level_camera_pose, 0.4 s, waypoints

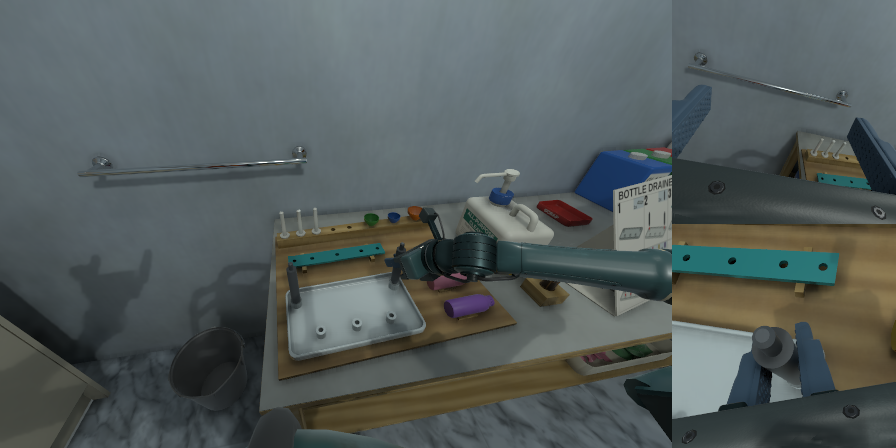R 142 411 415, -41 67 62, 84 0 55, 20. L -368 -11 134, -10 17 98, 99 -7 11, 110. Base. Head -12 36. Camera 514, 0 59 81, 100 0 0
R535603354459567562584500555020 L408497284490517598599493511110 B500500500 E500500

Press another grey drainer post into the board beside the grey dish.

R535605354459567562584500555000
